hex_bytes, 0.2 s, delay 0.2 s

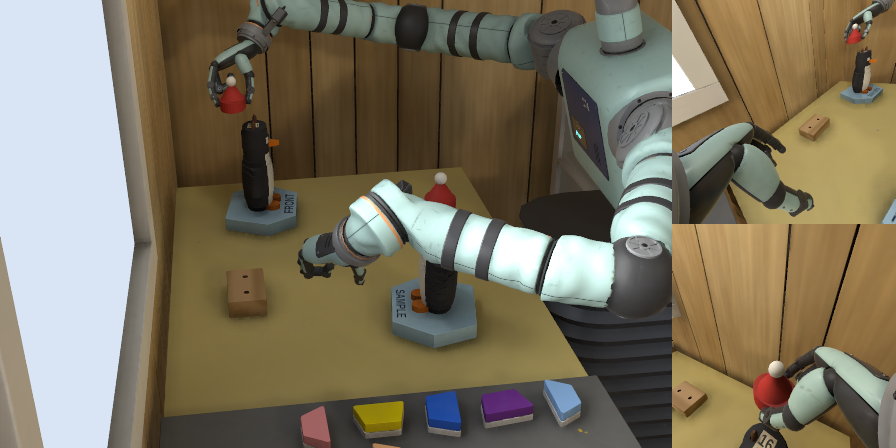R -198 568 1620, 12 78 -62, -98 1 -18, 26, tips 13 13 104, 13 66 105, 6 37 53. L -20 653 1135, 13 87 48, 97 0 -25, 40, tips 13 -3 105, 13 -75 105, 5 -37 62. Base. Camera 805, -1 45 89, 100 2 0

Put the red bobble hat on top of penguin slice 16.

7C575A81F7F17FF818DD6800800800800800800800800800800800800800800800821800800800800800800800800800800800800
